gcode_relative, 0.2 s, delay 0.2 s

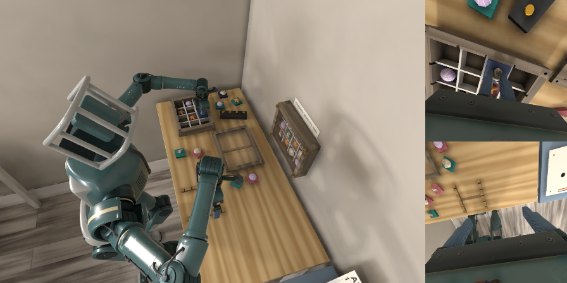R 358 -213 321, 0 0 -100, 0 -100 0, 110. L 496 463 62, 0 10 -100, 9 -99 -10, 16. Base. Camera 242 -619 1180, 17 60 -78, 96 -28 0

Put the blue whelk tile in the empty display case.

T2 G91 G1 X-0.5 Y2.0 Z-5.9 A-3.0 B0.0 C-0.2 S9.0
